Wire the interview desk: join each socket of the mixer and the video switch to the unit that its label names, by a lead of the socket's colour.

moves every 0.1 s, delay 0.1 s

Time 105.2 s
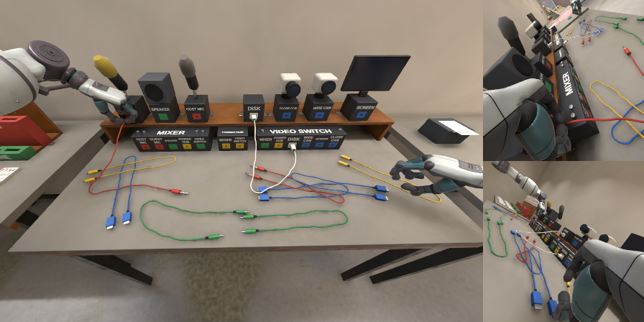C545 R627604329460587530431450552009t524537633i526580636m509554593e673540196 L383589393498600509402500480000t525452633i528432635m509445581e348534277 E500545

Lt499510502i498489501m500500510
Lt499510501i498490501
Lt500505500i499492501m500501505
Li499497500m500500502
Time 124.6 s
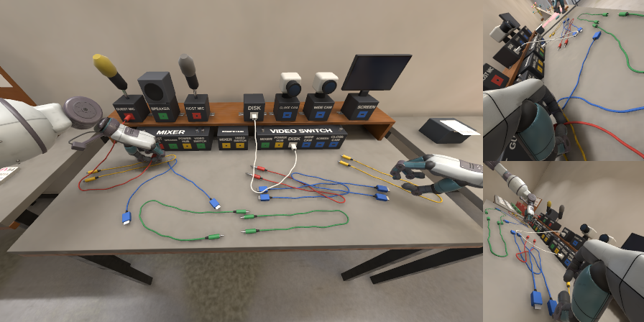C545 R627603329460587530431450552009t524537633i526580636m509554593e673540195 L411616365498599512402500482000t524452632i528432634m509445579e339540258 E500545

hold
hold
L500502505
L500503509
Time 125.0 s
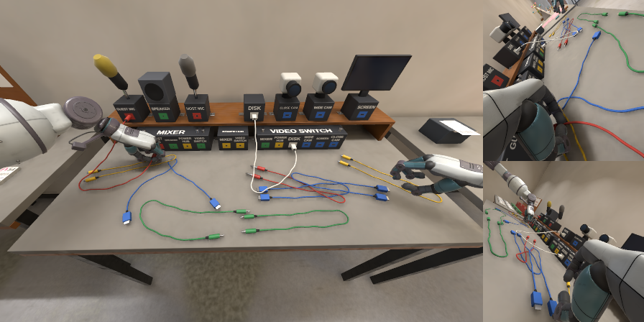C545 R627603329460587530431450552009t524537633i526580636m509554593e673540196 L411616365498599512402500482000t524452632i528432634m509445579e339541258 E500545

L500503511
L500501509
L501497506
L503495504
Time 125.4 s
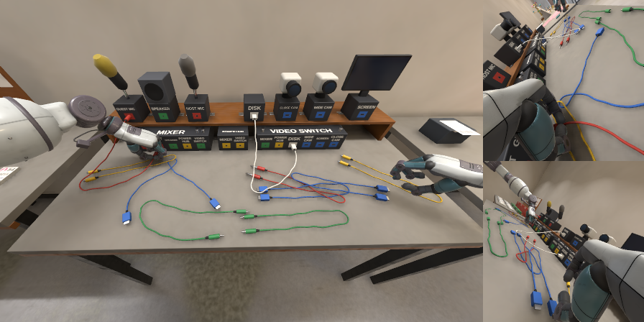C545 R627603329460587530431450552009t524537633i526580636m509554593e673540195 L411616368498599512402500482000t524452632i528432634m509445579e340541261 E500545

L503495502
L501498500
hold
hold
hold
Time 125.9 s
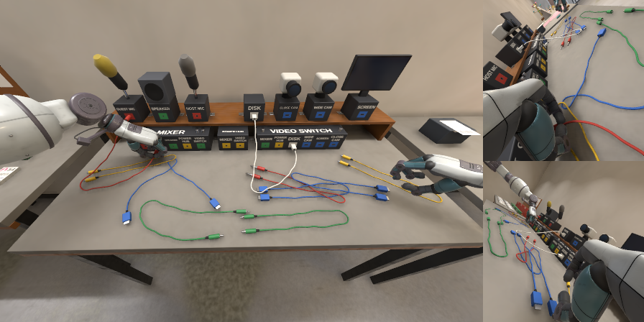C545 R627603329460587530431450552009t524537633i526580636m509554593e673540196 L411615369498599512402500482000t524452632i528432634m509445579e340541262 E500545

L500500505500499500500t502489495i502510495
L500500510t502487494i502512494
L500500514500499500500i502512493
L500500514500499500500t502487493i502513493
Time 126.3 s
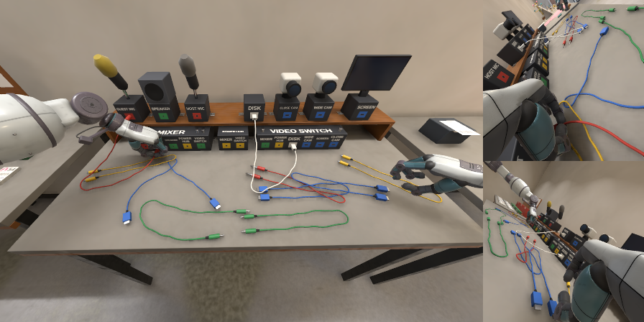C545 R627603329460587530431450552009t524537633i526580636m509554593e673540196 L412615371498599512402500481000t525452632i529432634m509445579e341541264 E500545

L499499514e505498509
L499498514m500500499e505498509
L497497517t501486493e506497511
L497499516
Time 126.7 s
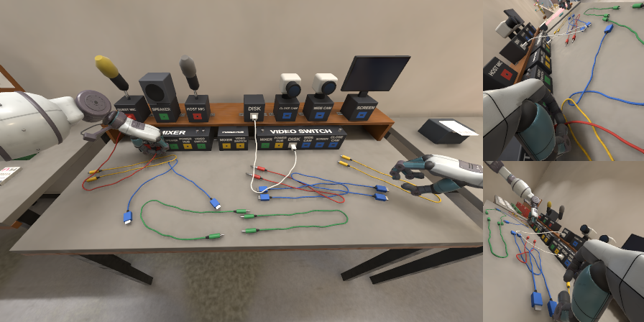C545 R627603330460587530431450552009t524537633i526580636m509554593e673540196 L411615376498599512402500480000t525452632i528433634m509445579e343542267 E500545

L498499512
hold
hold
hold
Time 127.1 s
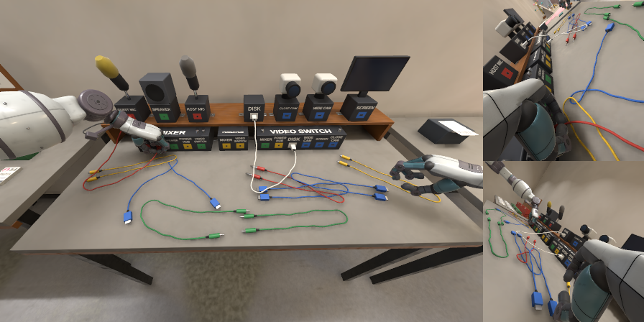C545 R627603330460586530431450552009t524537633i526580636m509554593e673540197 L411616377497599512402500481000t525452632i528433634m509445578e344542269 E500545

R492499502499491498500 L497500504
R484497502497482496500 L496501499i502512493
R476495503496474493500 L497502498t500492496i501507496m500500503
R473493502496471492500 L497500498t500503499i499497499m500500507
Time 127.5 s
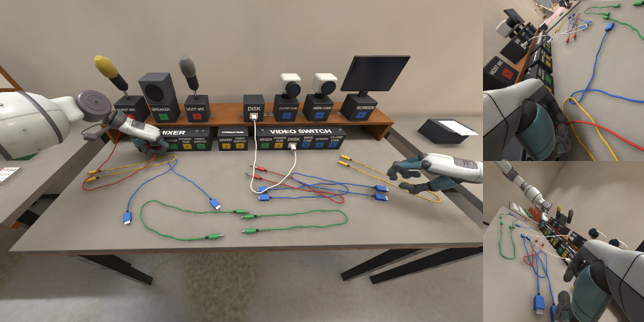C545 R624603329459588522422453542009t524537633i526580636m509554593e674539201 L411615376497599513402500480000t525451632i528433635m509445578e343542267 E500545

R471492501497469492500 L498490494t500510501i499490501m500501513
R470492500498468492500 L498479488t500511501i499489500
R470493499499467491500 L499471475i499491501m500501505
R470494498499467491500 L501471463i499497500m500500503e485489469
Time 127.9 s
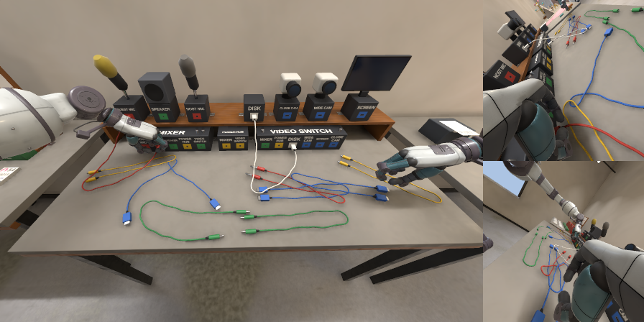C545 R613600328464593504407464506009t524537633i526580636m509554593e674538219 L410610372497599512402500480006t524460633i527423635m509446591e341540264 E500545

R471496499500468491500e491495553 L505475454t500501500e484490464
R471498499501468491500e489493551 L513477452499501500500t500501500i500499500e487493467
R471499499503468491500e487490551 L528479460498504499500i500499500e494494483
R470503498503468492500 L543481473497506499500e502496505
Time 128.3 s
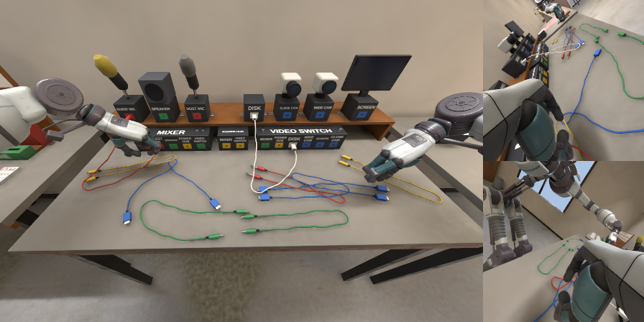C545 R602598327477597492410476465009t524537633i526580636m509554593e671536240 L414600355497599512402500481009t524463633i526420635m509446593e336537251 E500545

R471504499504468492500 L553482487497507499500e508494522
R472506499504468493500 L557484494497507500500e514493534
R472507498505469493500 L558487497497507500500e516493537
R471507498506469494500 L559488497498507499500e519493539
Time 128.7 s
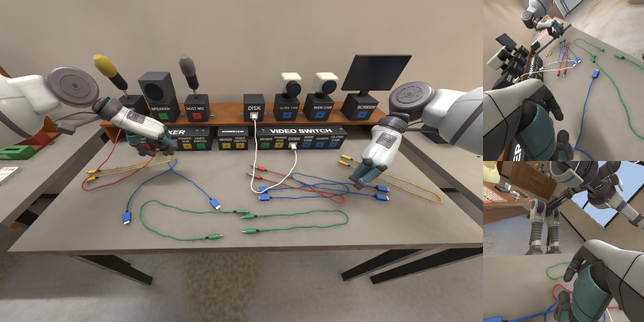C545 R591600326491599491432487428009t524537633i526580636m509554593e665534257 L435593349498600509401499490010t524463633i526420635m509446593e338534257 E500545

R472509498507469495500 L559492496498507499500
R475512497507471496500 L559496496498507499500
R483518498505480498500 L560501497497507499500e527499543
R491522499503490499500e494507510 L560505497498507499500e531498544
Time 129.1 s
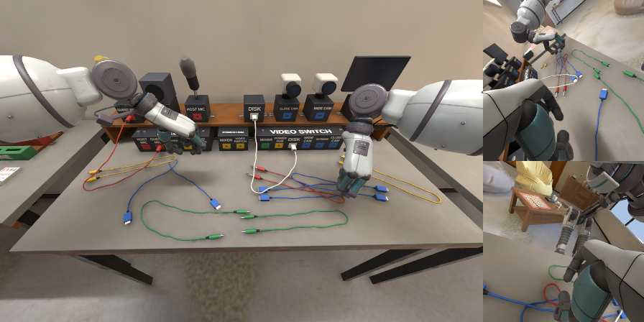C545 R581605326500600499466499406009t524537633i526580636m509554593e658533272 L459591348500600506400500499010t524463633i526420635m509446593e347533273 E500545

R498517499 L559509497498507500500e531500541
L559510497499507500500e535501541
R500502499500500500500 L557517496498507500500e538505541
L556518497498507499500e540507539
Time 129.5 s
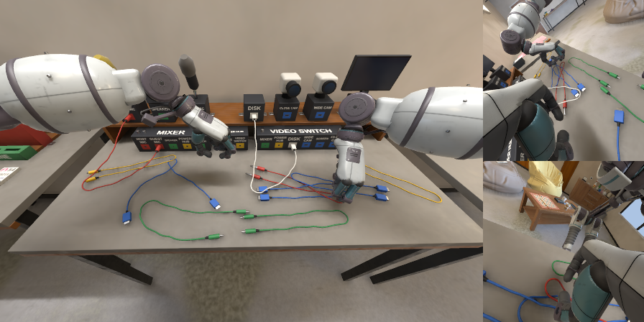C545 R580610326500600500471500404009t524537633i526580636m509554593e656534274 L479593347500600503400499508010t524463633i526420635m509446593e359532291 E500545

L554520498498507499500e540509536
L550521498498506499500e539510532
L535524498499504500500
R500499500 L517525499
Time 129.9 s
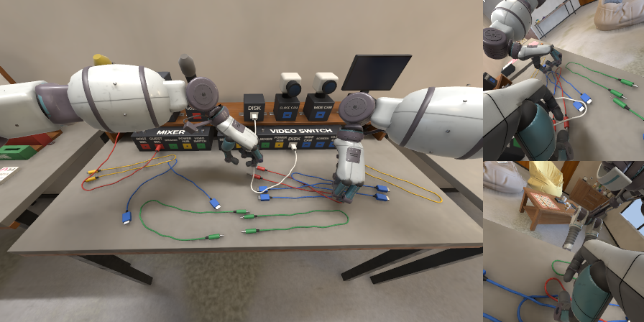C545 R580610326500600500471500404009t524537633i526580636m509554593e656534274 L503602346500600499402500518010t524463633i526420635m509446593e376535305 E500545

L504518499
hold
hold
hold
